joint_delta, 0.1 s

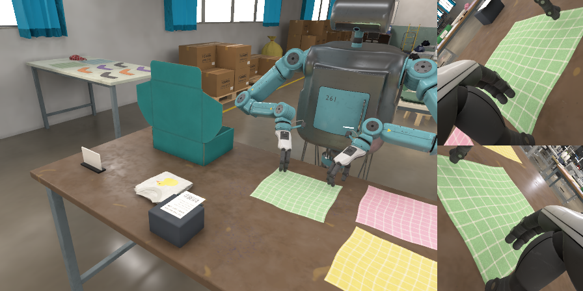R joints 24 44 -53 134 12 -72 44, 377 -127 832, 7 2 -100, 91 41 7, 59, tips 15 9 124, 21 84 125, 4 84 125. L joints 52 43 -87 133 9 -76 69, 366 84 832, 7 -3 -100, -91 40 -7, 60, tips 15 -10 124, 21 -84 125, 4 -85 126. Torso joints 301. Base. Camera 1413 230 1395, -76 -50 -42, -56 83 3

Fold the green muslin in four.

R520503496490539510471501t500500500i500500500m500500499 L514508500493528532473501t500500500i500500500m500500500 B500500500
